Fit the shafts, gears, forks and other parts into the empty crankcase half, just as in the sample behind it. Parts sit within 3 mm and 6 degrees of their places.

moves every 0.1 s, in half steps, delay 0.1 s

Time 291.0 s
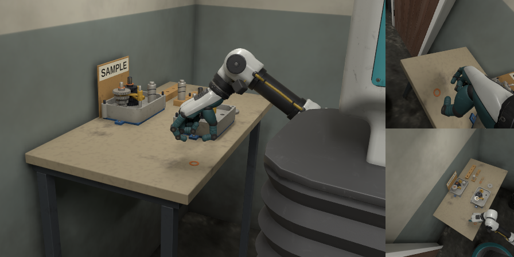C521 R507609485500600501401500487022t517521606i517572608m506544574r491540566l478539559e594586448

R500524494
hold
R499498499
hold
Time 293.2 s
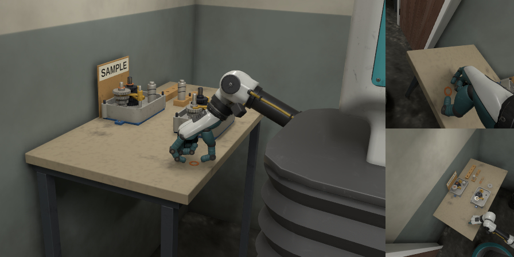C521 R507619484500600500401500486022t517521606i517572608m506544574r491540566l478539559e594587446

hold
hold
Rt500505500i500495500
R500500497
hold
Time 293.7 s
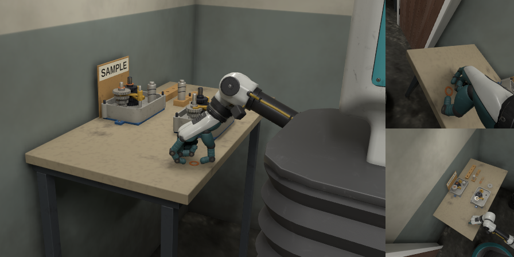C521 R507620484500600500401500486017t517525606i517569607m506544574r491540566l478539559e594587446

Rt501502500i501496500
Ri501496501
Rt500502500i500496501
Rt500503500i500496501
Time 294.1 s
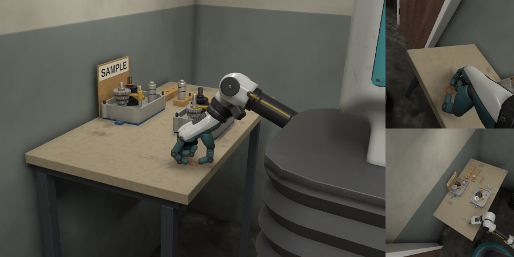C521 R507620484500600500401500486012t517527606i518564607m506544574r491540566l478539559e594587446

Rt500504500i500496500
Rt500504500i500495500
Rt500501499i500498499
Rt501503498i501496498m500500497r499500498l500501498
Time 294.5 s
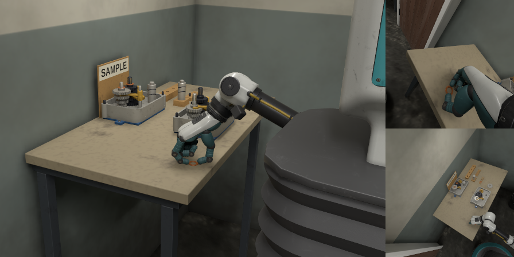C521 R507619484500600500401500486010t517528607i518563608m507544574r491540566l478539559e594587446

Rt501504498r500500497l501500497
Rt501505498i501495498m500500497l501501497
Rm500500497r500500497l501501498
Rt500504498m500500497r500500497l501501498
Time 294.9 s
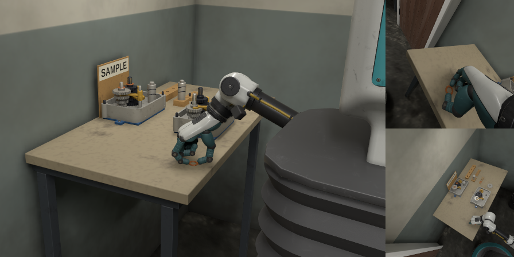C521 R507620484500600500401500486010t518529607i518563608m507544571r490540563l479540556e594587446

R499498499m500500497l500500498
R499492499m500500497r500500497l500500498
R499484499
R499478499i501494498m500500497r500501497l500501498
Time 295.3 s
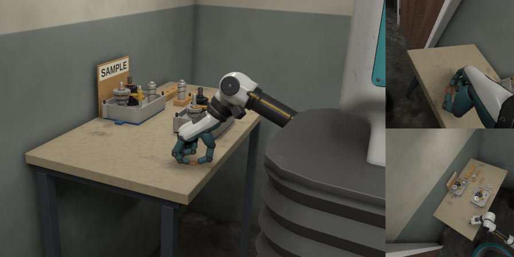C521 R507618484500600500401500486010t517529607i518563608m507544567r490540559l479540554e594587446

R500478497
R500478497m500500497l500501498
R500482500m500501498r499501499
R500490500
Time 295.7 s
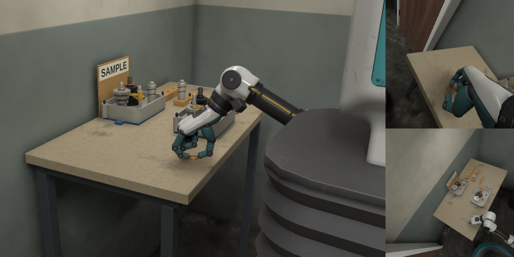C521 R507615484500600500401500486010t517529607i518563608m507544564r490541557l478541552e594587447

hold
Rr500501499
hold
R500492500
R499470508501500501500
R500448524503500503500
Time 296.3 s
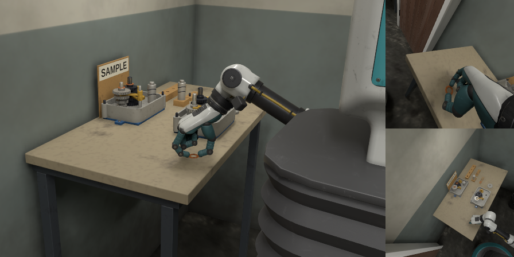C521 R507614484500600500401500486010t517529607i518563608m507545563r490542556l478541551e594586449

R500442554505500506500
R502446581507500507500
R503450597507500507500
R502452599508500509500
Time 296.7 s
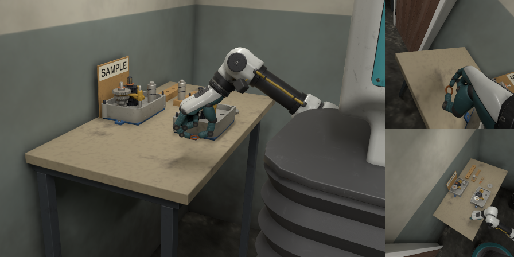C521 R507602497496600504401497486010t517529607i518563608m507545563r490542556l478541551e598579467

R501454598509500510500
R501454598508500512500
R501454598506500510500
R503456597508500509500
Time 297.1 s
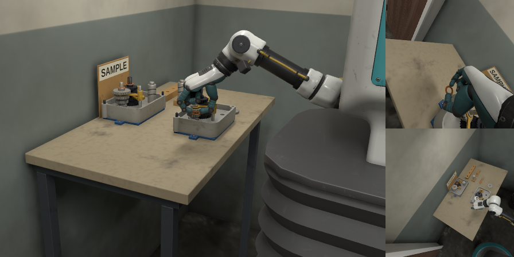C521 R507593519489599509402490485010t517529607i518563608m507545563r490542556l478541551e601567483

R502456599509500510500
R502454599509500510500
R503456597508502509500
R501462592508502509500
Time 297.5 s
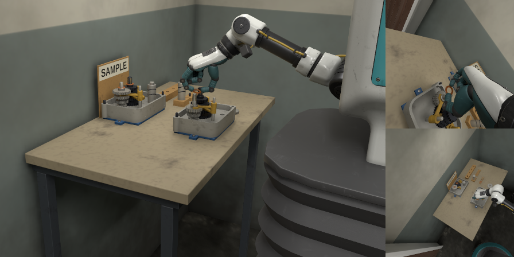C521 R507585541482597514402484484010t517529607i518563608m507545563r490542556l478541551e599558492

R501490571507500507500
R503516546
R502520520503500503500
hold
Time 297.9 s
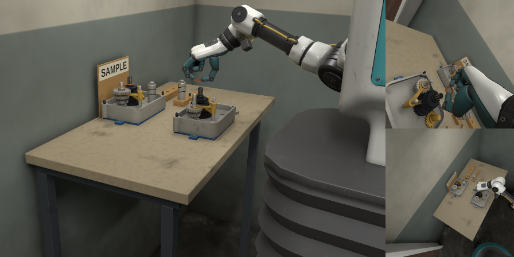C521 R507584555478596517403481484010t517529607i518563608m507545563r490542556l478541551e594555495

hold
hold
hold
hold
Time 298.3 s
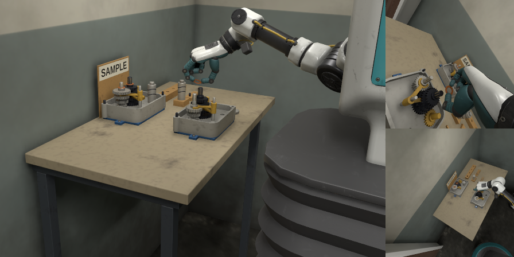C521 R507585555477596518403480484010t517529607i518563608m507545563r490542556l478541551e594555494

hold
R512508487
R521516479
R518514484
R507506493
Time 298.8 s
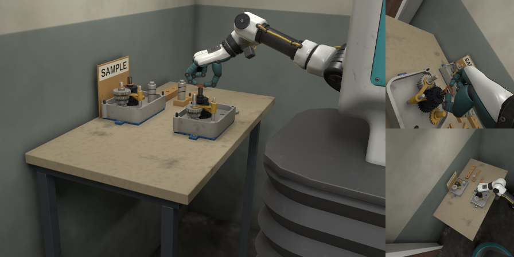C521 R510588552477596518403480484010t517529607i518563608m507545563r490542556l478541551e599556494

R499504499
R497502500497500497500
R497500500491500487500
R497500500484500476500
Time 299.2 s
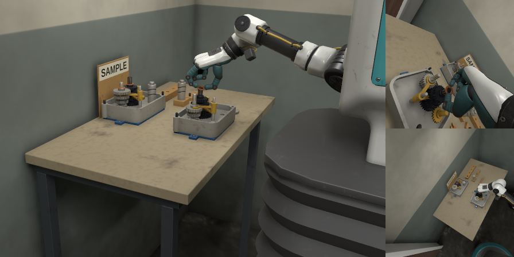C521 R510589553481597515403483485010t517529607i518563608m507545563r490542556l478541551e596556494

R497500500480502472500
R497500500480500472500
R499498499486500481500
hold
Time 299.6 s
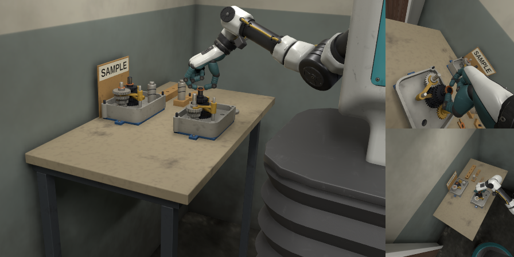C521 R510590553498600503401498486010t518529607i518563608m507545563r490542556l478541551e583554494

hold
hold
R502494496
R502498496
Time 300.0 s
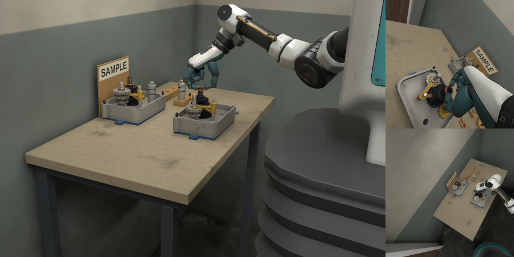C521 R510590553499600502401499486010t518529607i518563608m507545563r490542556l478541551e580553494

R502510496
R503520497499500499500
R504520496
R503512497
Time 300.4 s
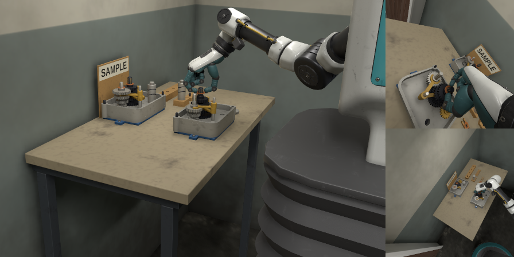C521 R510594552500600501401500486010t518529607i518563608m507545563r490542556l478541551e580554494

R503506497
hold
hold
hold
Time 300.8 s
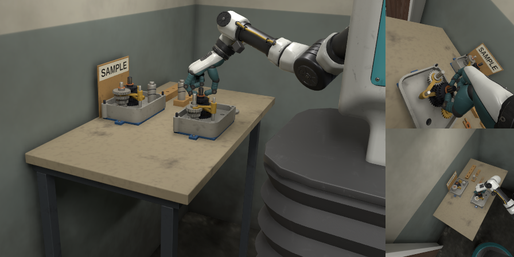C521 R510595552500600501401500486010t518529607i518563608m507545563r490542556l478541551e580554494

hold
R504496496
hold
hold
hold
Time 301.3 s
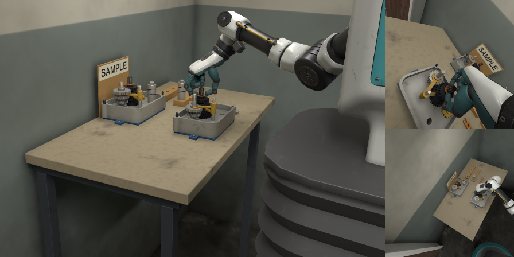C521 R511595552500600501401500486010t518529607i518563608m507545563r490542556l478541551e581554494

Rt500502499i500497499
R500494497t500499500i500499500
Rt500498500i500502500
Rt500495501i500505500
Rt500496500
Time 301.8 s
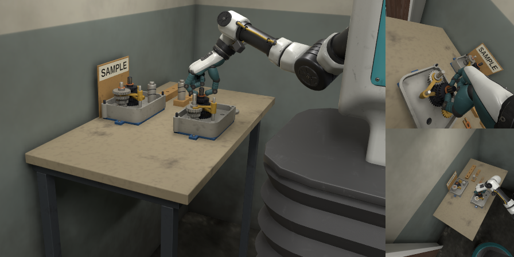C521 R511595552500600501401500486012t518528607i518564608m507545563r490542556l478541551e580554494

Ri499504500m500499504r500498503l500499503
Rt499500499m500500506r500498506
Rm500500506r500500505l501497504
Rt500501500m500500506r500500503l501499504
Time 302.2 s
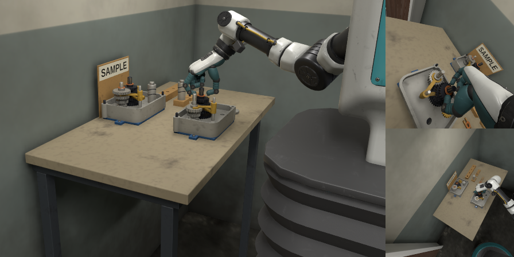C521 R511595552500600501401500486017t517525607i517569608m507544568r490540560l478540554e580554494

Ri500500499m500499504r500500502l500499504
R502496496m500499505r500500502
Rr500500502l500500502
Rm499500503r500500502
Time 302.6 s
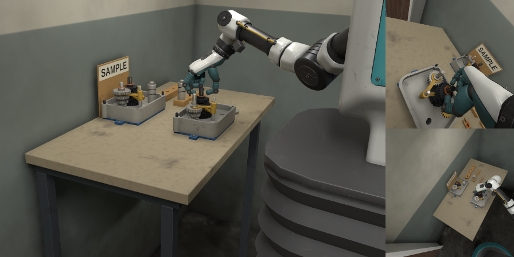C521 R511594552500600501401500486016t517525607i517569607m507543573r490541563l478539558e580554494

Rm499500502
hold
R502482496
R500458497
R500440497
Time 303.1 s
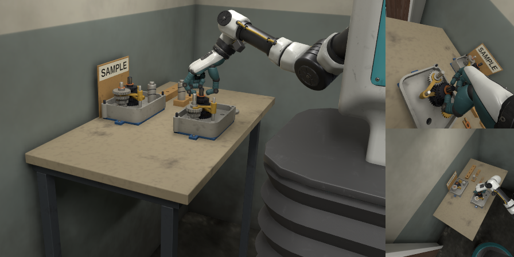C521 R511593552500600501401500486016t517526607i517569607m506543575r490541565l478539559e581553494

R500436497m501500499r500500501
R502452496
R500474497
R500490497l500500501
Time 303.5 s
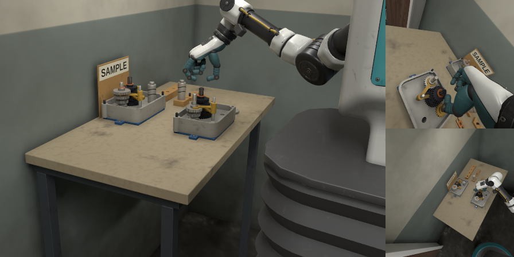C521 R511582552500600501401500486016t517526607i517569607m506543574r490541566l478539559e581551496

hold
hold
B500498501
B500493504
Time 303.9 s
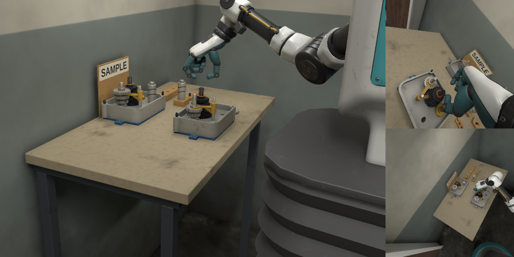C521 R510582552500600501401500486016t517526607i517569607m507543574r490541566l478539560e581551496

B500485509
B500477513
B499469517
B499463521
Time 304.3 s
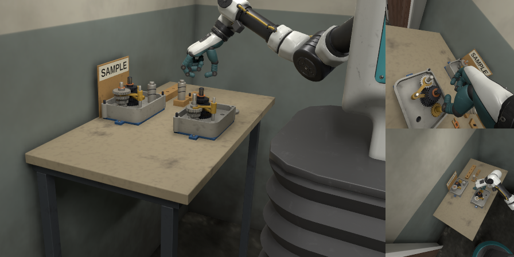C521 R509582556500600501401500483016t517526607i517569607m507543574r490541566l478539560e581551501

B500459523
B500455525
B500452527
B500452528
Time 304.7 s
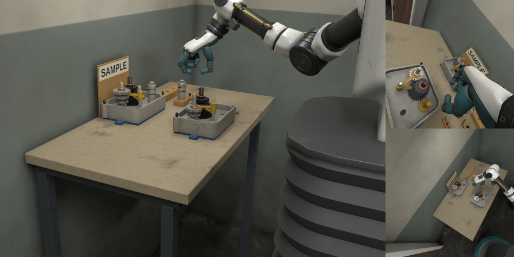C521 R505582569500600501403500475016t517526607i517569607m507543574r490541566l478539560e581551522

B500452528
B500453527
B500457525
B500460523
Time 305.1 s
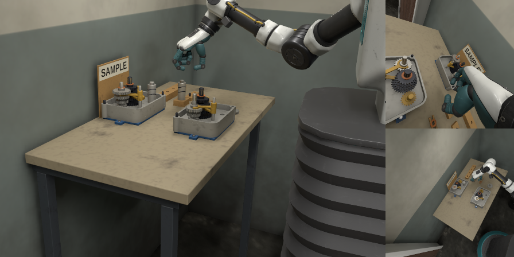C521 R499582581500600501406500467016t517526607i517569607m507543574r490541566l478539560e579551539

B500465520
B500472515
B500480512
B500487508
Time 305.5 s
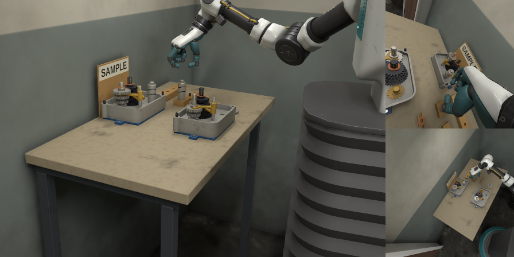C521 R495582588500600501407500463016t517526607i517569607m507543574r490541566l478539560e577551549

hold
hold
hold
R505492509503510500500t500505499i500495500 B500499500
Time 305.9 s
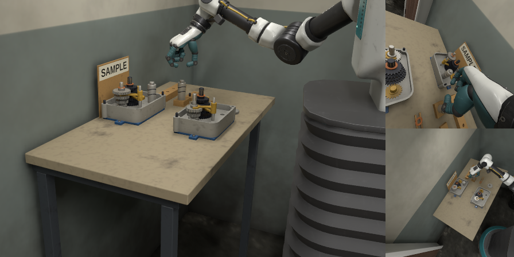C521 R494582588500600501408500462016t517526607i517569607m507543574r490541566l478539560e577551552

R508494525506520500500
R511508536507528499500t500504500
R510522539510534499500t500500499i500499499l501500499
R509528537513536499500t500501500i500499500l501500500
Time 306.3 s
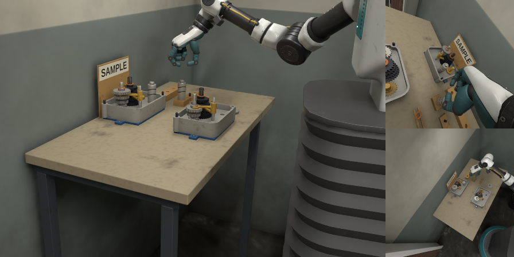C521 R496584596501600506402502480009t517530606i518564607m507543574r490541566l478539560e580553552

R508528539513536499500t500498500i500498500
R509530540510538499500t500500501i500499501
R510532542510538499500t500501500i500498500l500500499
R511532543513538499500t500501500i500501500l499500500
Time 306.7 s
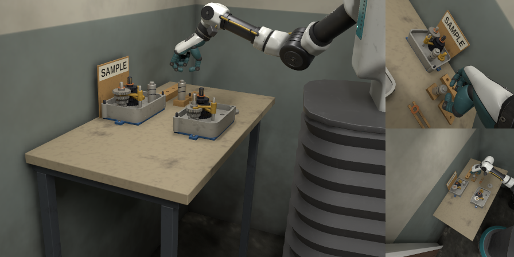C521 R498591605504599513400504507008t517530606i518563608m507543574r490541566l479539560e581556550

R510528542513536499500l499500500
R510530542513536499500i500501500l500500501
R510530542513538499500l501500500
R510532542513538499500
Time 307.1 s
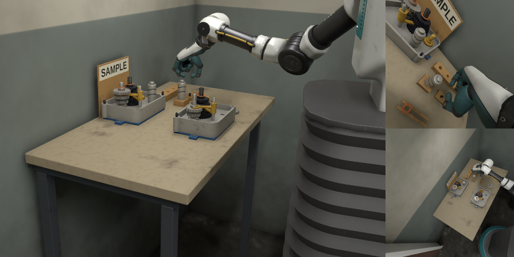C521 R500598615509598519406502534008t517530606i518564608m507543574r490541566l478539560e579558547

R508534539510536499500
R507544529508526501500
R505550517507516499500
R504536504504508499500
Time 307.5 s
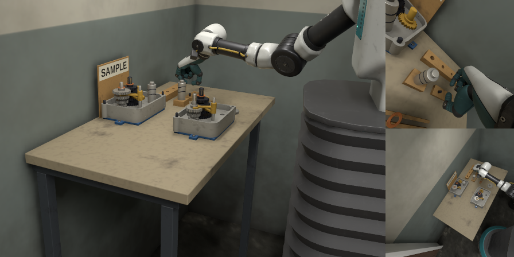C521 R501608622514597522414500552008t517530606i518564608m507543574r490541566l479539560e573559543

R501510499
hold
hold
hold
hold
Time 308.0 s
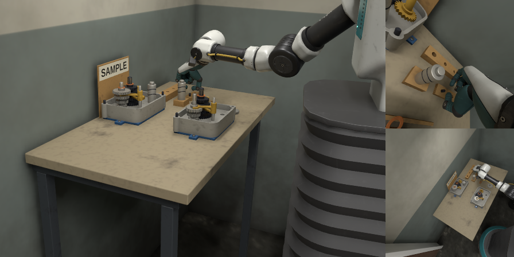C521 R501610622514596523415500553008t517530606i518564608m507543574r490541566l479539560e572559543

hold
R504510496
R507524496
R506526495
R503514497
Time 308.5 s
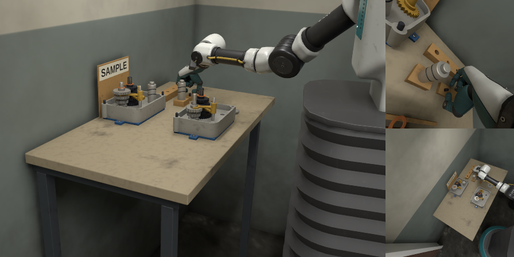C521 R502614622514596523415500553008t517530606i518564608m507543574r490541566l479539560e572559542

R501504499
R501498499
hold
hold
hold
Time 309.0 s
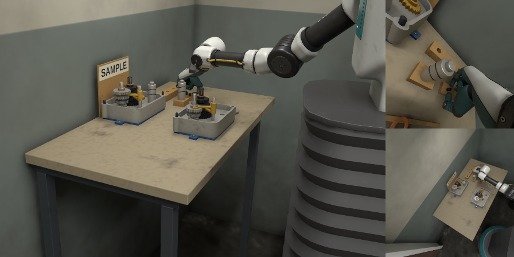C521 R502616622514596523415500553008t517530606i518564608m507543574r490541566l479539560e571559542

R502496496t500505500i500495500
hold
hold
R503496497i500495500
Ri500495500
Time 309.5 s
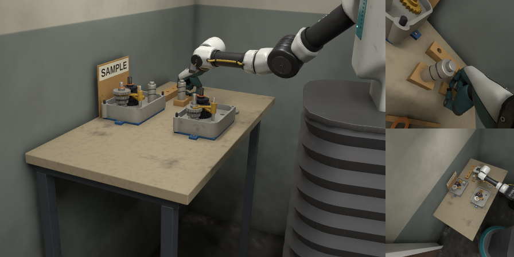C521 R502616622514596523415500553001t517535606i518559608m507543574r490541566l479539560e571559542

Rt500497500i500495500
Rt500498500i500499500
Rt500501499i500498498r500500499l500500499
Rt501504498i501497497m500500497r500500497l500500497
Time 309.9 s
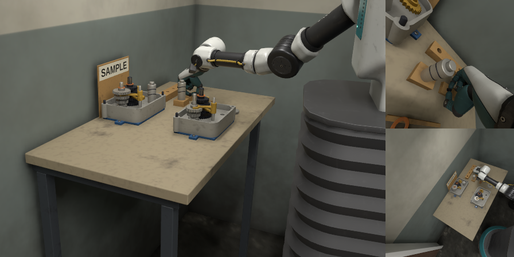C521 R502616622514596523415500553001t517534606i519556608m507543574r490541566l479539559e571559542

Rl501500497
Rt501504498i501496498m500500497r500500497
Rt500503499m500500497r500500497l501501497
Rm500500497
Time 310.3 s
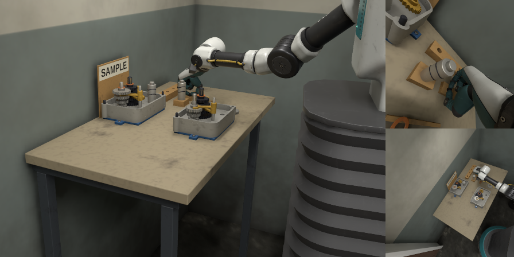C521 R502616622514596523415500553000t518536605i519556607m507543570r490540562l479539556e571559542

Ri501495498m500500497r500500497
Rm500500497r500500497l500500498
R502492496m500500497l500500498
R502488496m500500497r500501497l500500498
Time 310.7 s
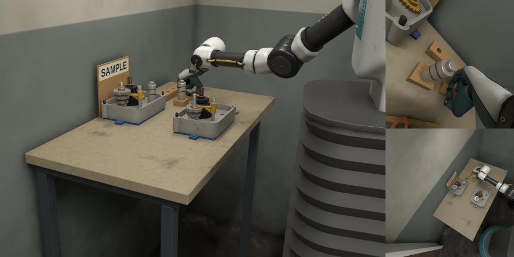C521 R502616622514596523415500553000t518536605i519555608m507543566r490540559l479540553e571559542

R503482497m500500497l500501498
R503478497m500501498
R503474497r499501499
R502476496t500504499i500495498m500502499l500501499
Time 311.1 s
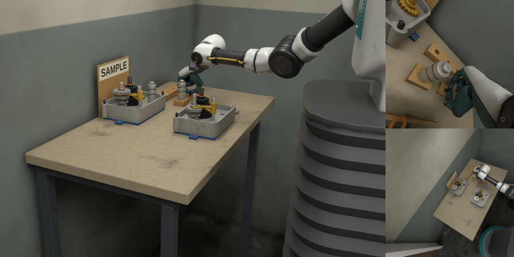C521 R502612622514596523415500553000t517536605i520554607m507544563r490541557l479541551e573559542

R502480496
hold
R501494499
hold
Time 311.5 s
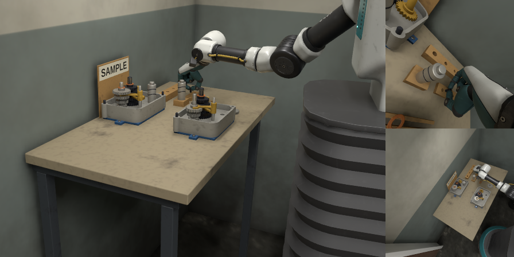C521 R502610622514596523415500553000t517536606i519554608m507545563r490542556l478542551e573559543

hold
R514480480496506501500
R527468458493512501500
R544470438490522501500
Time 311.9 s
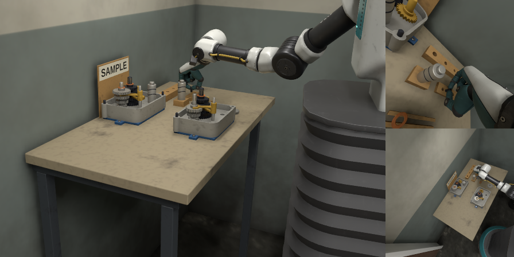C521 R503608620515597520417501555000t517536606i519554608m507545563r490542556l478542551e575560543

R556476421486528502500
R559482413484532503500
R559482410484534503500
R559484413483534502500
